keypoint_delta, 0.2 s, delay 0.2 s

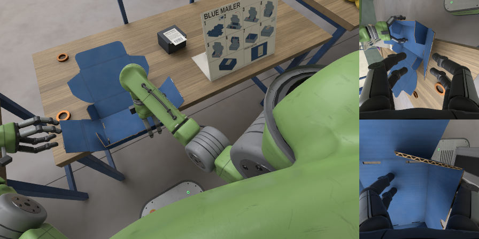R -126 663 328, 5 99 -12, 47 -13 -87, 103, tips 19 -59 147, 18 60 147, -18 60 147, -18 -61 146. L -425 544 225, 67 63 38, -52 77 -36, 53, tips 19 34 147, 18 -34 147, -18 -34 146, -18 33 146. Base. Camera 1488, 0 89 46, 100 0 0

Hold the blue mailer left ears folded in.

R500516501508505491512488486t500498500i500499501m500500500r500520503 L603475617391542425439607433t499499500i500500500m500500500r500500500 B500500500
